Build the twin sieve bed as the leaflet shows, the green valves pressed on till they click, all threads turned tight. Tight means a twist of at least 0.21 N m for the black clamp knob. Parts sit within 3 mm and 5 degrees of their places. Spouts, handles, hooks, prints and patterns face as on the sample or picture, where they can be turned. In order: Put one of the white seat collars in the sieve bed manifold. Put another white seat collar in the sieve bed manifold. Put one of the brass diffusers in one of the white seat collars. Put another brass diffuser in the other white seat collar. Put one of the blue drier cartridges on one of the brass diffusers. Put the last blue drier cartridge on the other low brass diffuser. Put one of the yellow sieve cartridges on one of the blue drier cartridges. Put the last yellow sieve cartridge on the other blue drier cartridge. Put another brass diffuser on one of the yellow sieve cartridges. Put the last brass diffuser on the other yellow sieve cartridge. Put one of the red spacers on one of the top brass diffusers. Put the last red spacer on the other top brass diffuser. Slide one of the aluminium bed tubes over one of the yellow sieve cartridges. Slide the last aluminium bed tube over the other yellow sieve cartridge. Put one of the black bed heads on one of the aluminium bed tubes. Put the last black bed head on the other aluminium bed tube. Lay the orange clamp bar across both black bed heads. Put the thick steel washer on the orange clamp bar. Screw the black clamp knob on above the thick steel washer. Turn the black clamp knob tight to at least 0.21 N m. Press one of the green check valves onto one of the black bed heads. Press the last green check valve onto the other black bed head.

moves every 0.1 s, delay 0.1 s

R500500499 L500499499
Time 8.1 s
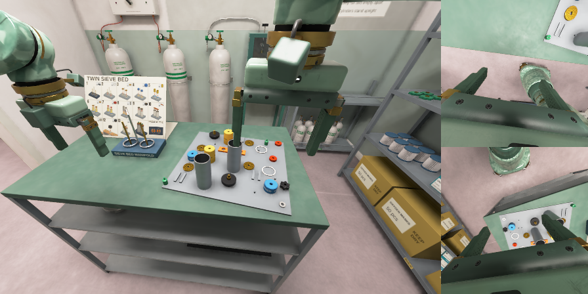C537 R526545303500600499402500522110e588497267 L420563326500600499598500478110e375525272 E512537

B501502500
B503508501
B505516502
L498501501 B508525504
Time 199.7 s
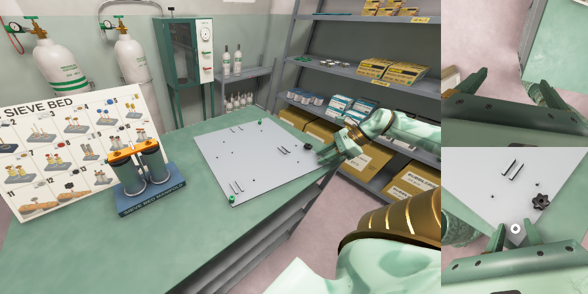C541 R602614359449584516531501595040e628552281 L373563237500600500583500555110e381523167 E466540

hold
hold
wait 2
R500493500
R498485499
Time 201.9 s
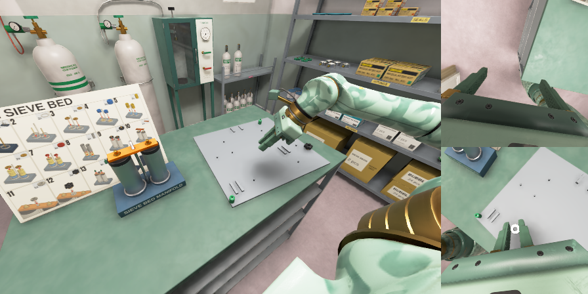C541 R532585345448584510520501598018e619544302 L373562237500600500583500555110e381523167 E466540

R449483488
R449482488500498501500
R449482488500497500500e463482534 Le500500501
R449483489
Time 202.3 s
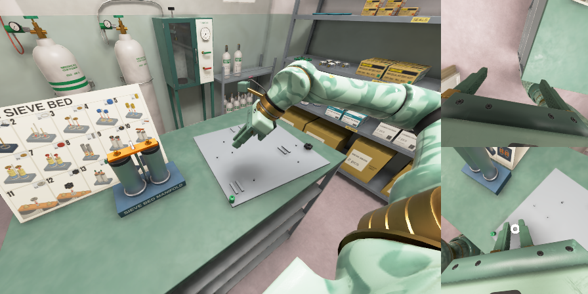C541 R510578341447584508517501599018e605538317 L373562237500600499583500555110e381523167 E466540

R449483489500498501500
R448484488500498501500
R448485489500497501500
R448486490
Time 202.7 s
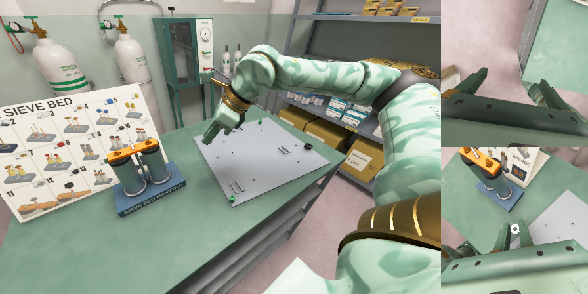C541 R488571336447585506513501599018e586531328 L373562237500600499583500555110e381523167 E466540

R447486490501498501500e449482514
R447487490501497501500
R447488491
R448490492500498500500
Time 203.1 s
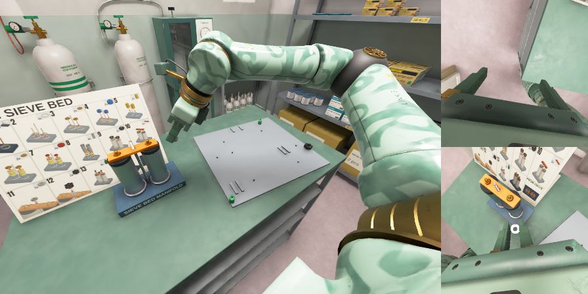C541 R466566333447584505510500600018e564525334 L373563237500600499583500555110e381523167 E466540

R452492494500498500500
R459494495500498501500
R471496496
R483498498
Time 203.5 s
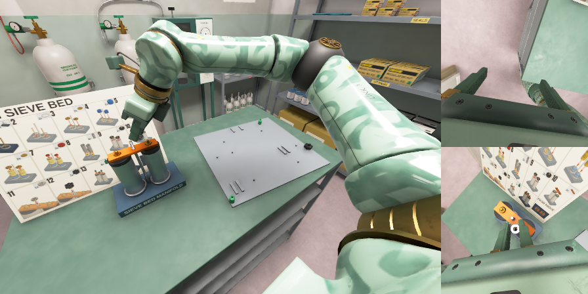C541 R447563331447585503507501600018e547523333 L373563237500600499583500555110e381523167 E466540

R493500499
R499500500
hold
hold
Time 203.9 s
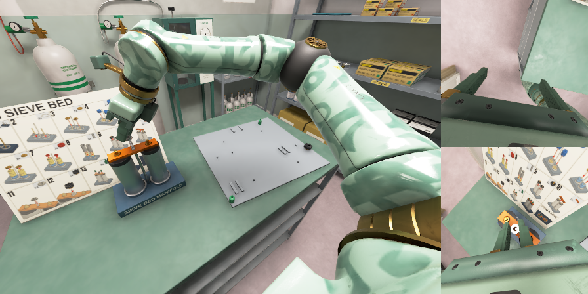C541 R444563330446584503507501600018e545523333 L373563237500600500583500555110e381523167 E466540

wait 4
R501499500
hold
hold
hold
R500504500
R500508500
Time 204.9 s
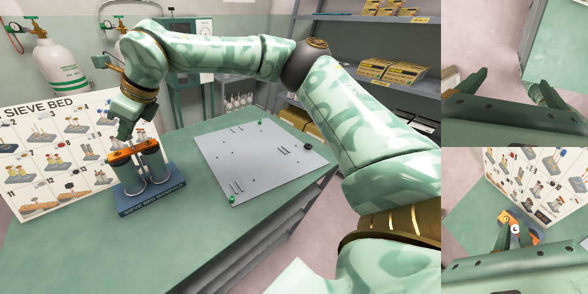C541 R444564331446584503507501600018e545523333 L373563237500600500583500555110e381523167 E466540

R501509500
R501507500
hold
hold
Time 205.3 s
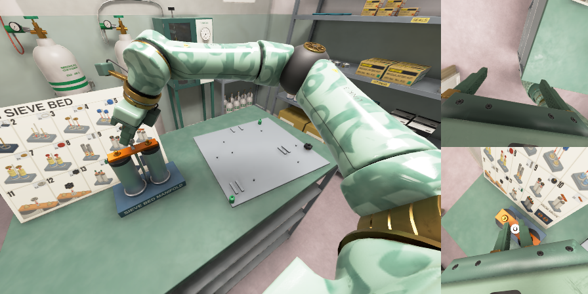C541 R444567331446584503507501600018e545525334 L373563237500600500583500555110e381523167 E466540

hold
R500503499
R500507499
R500509499
R501509500
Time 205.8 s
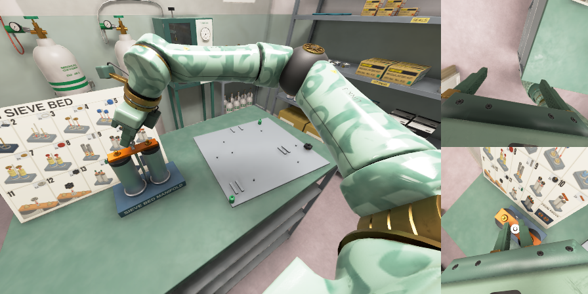C541 R444569330446584503507501600018e545526334 L373563237500600500583500555110e381523167 E466540

R501507500
R501506500
hold
hold
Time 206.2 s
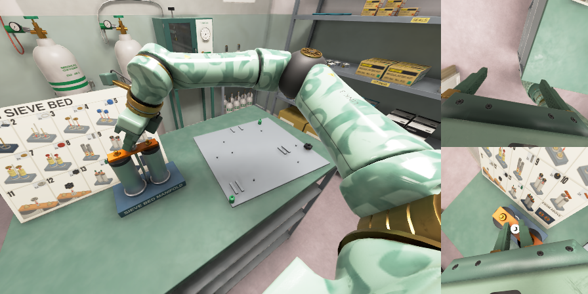C541 R444572331446584503507500600018e545527334 L373563237500600500583500555110e381523167 E466540

R500501499500499500513
hold
R500500500
hold
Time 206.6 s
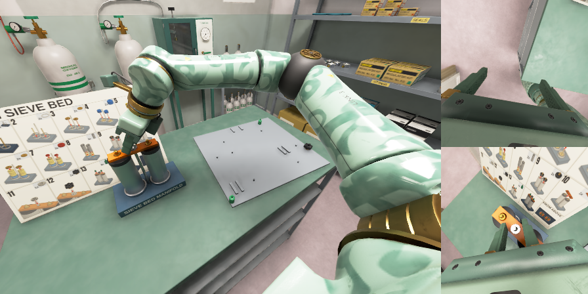C541 R444572330446584503506501600031e545528334 L373563237500600500583500555110e381523167 E466540

R501498500
R502495500
R506491501
R517488503500501499500
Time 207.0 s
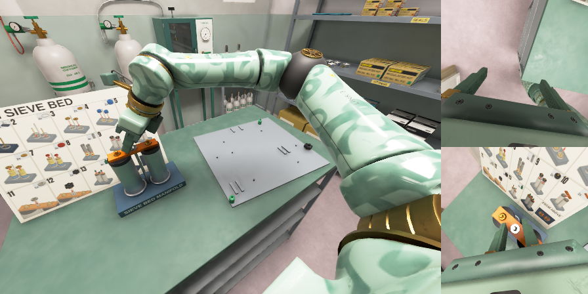C541 R445570331446584503506501600031e546527334 L373563237501600500583500555110e381523167 E466540

R531487507500501497500
R544491512500502496500
R552498514500502495517
R555505516499502495500
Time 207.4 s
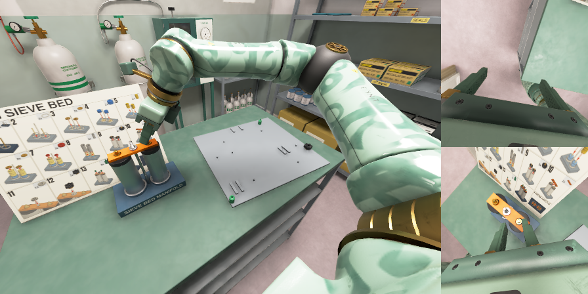C541 R461567335450587504509500600039e560525334 L373563237501600500583500555110e381523167 E466540

R556510517499502494500
R555513517499502494500
R554515517500502493500e541505490
R554517517499502493500e539506488 Le499503501
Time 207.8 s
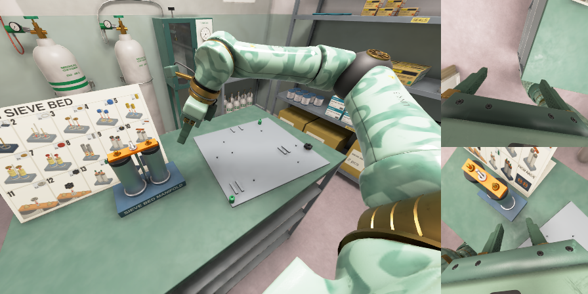C541 R486573342458591505512500599048e579528331 L373563238500600500583500555110e381524167 E466540

R554518516499503493500e537509487
R554519517499503493500e536513486
R554517517499502493500e534511485
R554517517499502493500e531511484
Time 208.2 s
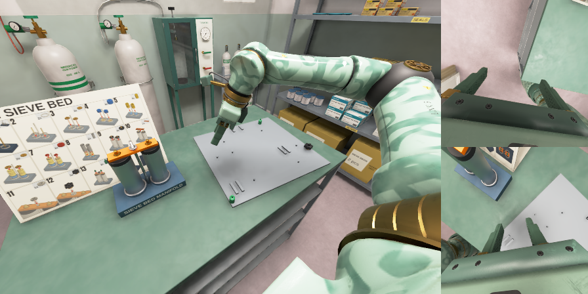C541 R506579348465594504515501599048e594532324 L373562237501600500583500555110e381524167 E466540

R554516517500503494500e529512483
R554516518500503494500e527512483
R554516518499502493500e524511482
R554516518499502493500
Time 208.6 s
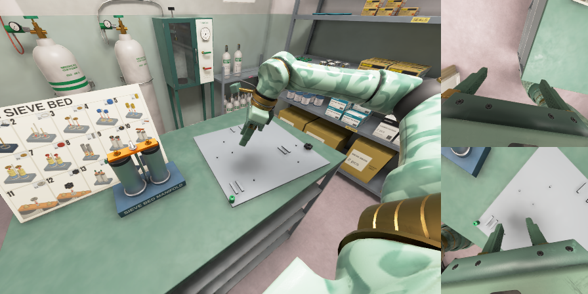C541 R528586354473596504518501598048e606537316 L373562237501600500583500555110e381524167 E466540

R554516518499503493500
R555516518499503493500
R555515518499503493500
R555515518499502493500
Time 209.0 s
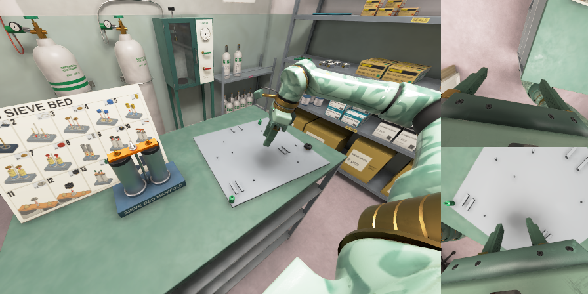C541 R551593361482598503522501598048e613542310 L373563237501600500583500555110e381524167 E466540

R555515519499502493500
R554515519499503494500
R554514519499503494500
R555514518499503493500
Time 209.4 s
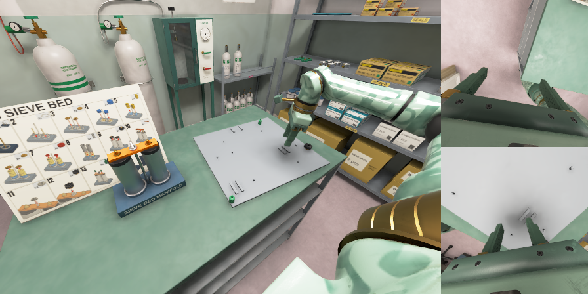C541 R573599368490599502525501597048e616544306 L373563237500600500583500555110e381524167 E466540

R554514518499502493500
R550513517499502494500
R543511515499502495500
R531507511500502496500
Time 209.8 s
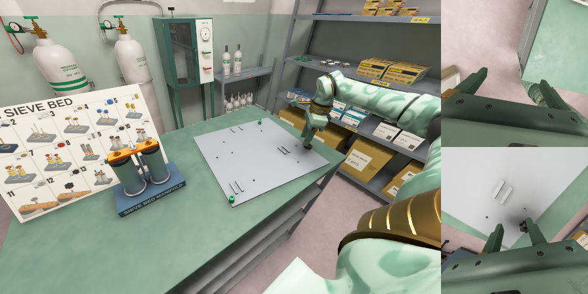C541 R594604375498600499528501596048e615544306 L373563237500600500583500555110e381524167 E466540

R520504506500501497500
R510502503
hold
R500500500500500499500
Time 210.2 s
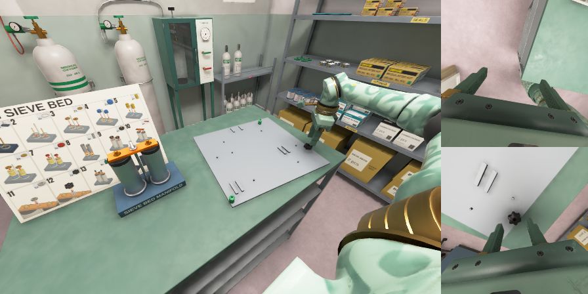C541 R599606376500600499529501596048e615544307 L373563237500600500583500555110e381524167 E466540

hold
R500499500
R500500500
R500504500
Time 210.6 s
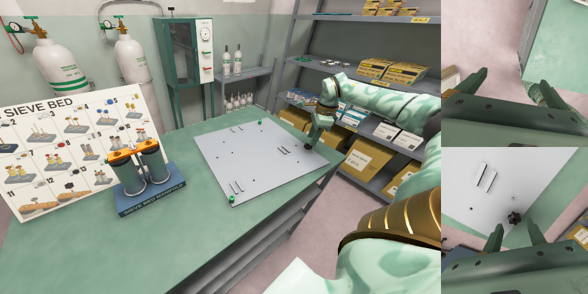C541 R599606376501600499529501596048e615544307 L373563237500600500583500555110e381524167 E466540

R500509500
R500514500
R500516500
R500513500
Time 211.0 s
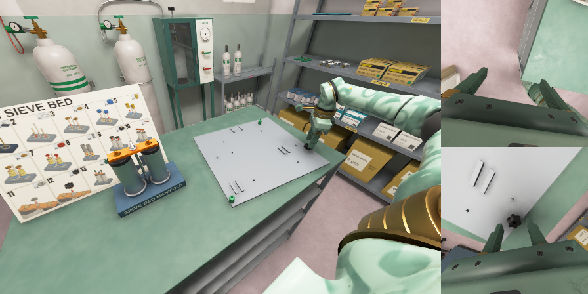C541 R599611377501600499529501596048e614544308 L373563237500600500583500555110e381524167 E466540

R501509499
hold
hold
R500500500
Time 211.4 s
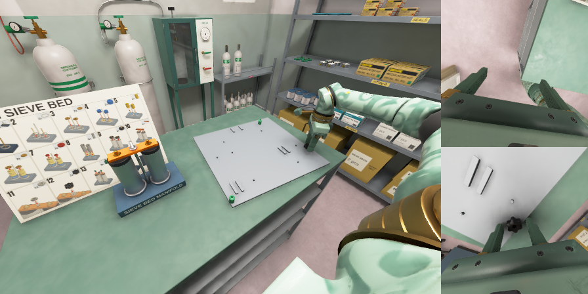C541 R599613376501600499529501596048e614545308 L373563237500600500583500555110e381524167 E466540

R500500500500500500460
R500500500500500500460
R500499500500500500460
hold
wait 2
